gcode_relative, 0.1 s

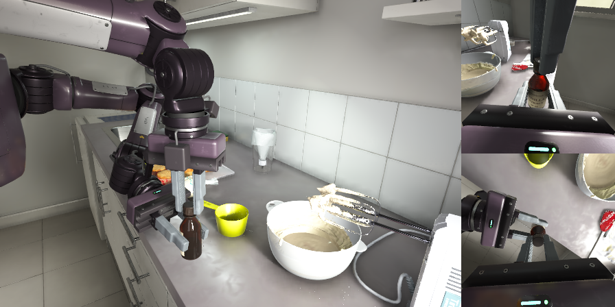R 566 9 176, 0 0 -100, 100 -6 0, 21. L 568 8 114, 84 -48 -26, -50 -87 0, 35. Camera 716 -378 410, -20 92 -33, 98 21 1

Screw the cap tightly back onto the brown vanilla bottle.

T1 G91 G1 X0.0 Y0.0 Z0.0 A-0.1 B-0.1 C-10.8 S0.0
T2 G91 G1 X0.0 Y0.0 Z0.0 A0.0 B0.0 C0.0 S25.3
